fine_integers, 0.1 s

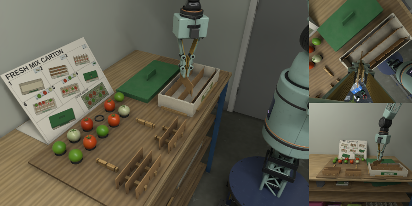R 514 259 171, 1 3 -100, -74 -67 -3, 2. Base. Camera 161 1184 695, 39 -72 -58, -88 -48 1
51415,25875,17055,-28403,12650,117,186,0,0,0

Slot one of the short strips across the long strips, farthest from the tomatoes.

51852,20522,17055,-29576,10330,-84,15,-7,-1,0
